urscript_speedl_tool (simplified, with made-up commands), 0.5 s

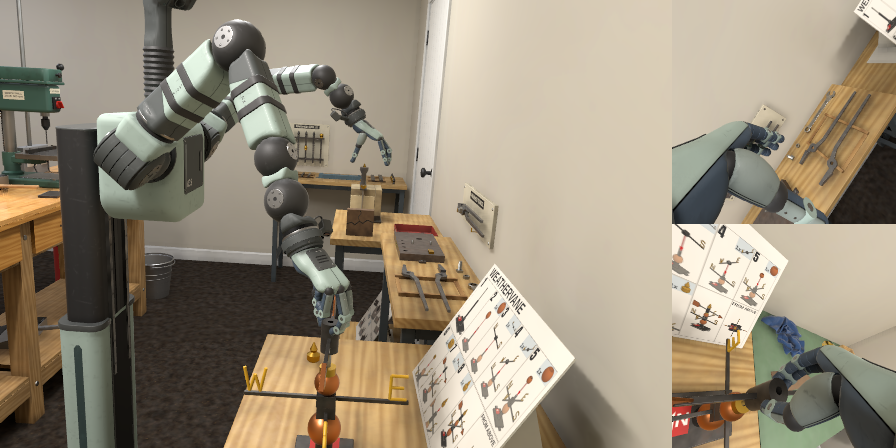R 8 334 757, 1 100 0, 68 -1 -74, 20, tips 13 24 104, 19 57 105, 6 55 105, -8 37 47. L 107 168 1536, -1 100 0, -98 -1 21, 81, tips 13 10 103, 18 -89 104, 3 -89 105, -11 -90 102. Base. Camera 582, 1 23 97, 100 -5 0

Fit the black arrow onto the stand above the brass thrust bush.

right: speedl(in_tool([-0.002, -0.002, 0.045, 0.00, 0.00, 0.00]), a=5)
right: rq_move(242)
right: set_thumb([0.000, 0.000, 0.000])
right: set_index([0.000, 0.000, 0.000])
right: set_middle([0.000, 0.000, 0.000])
right: set_ring([0.000, 0.000, 0.000])
left: speedl(in_tool([0.000, -0.001, 0.000, 0.00, 0.00, 0.00]), a=5)
left: rq_move(0)
left: set_thumb([0.000, 0.000, 0.000])
left: set_index([0.000, 0.000, 0.000])
left: set_middle([0.000, 0.000, 0.000])
left: set_ring([0.000, 0.000, 0.000])
set_base([0.000, 0.000, 0.000])
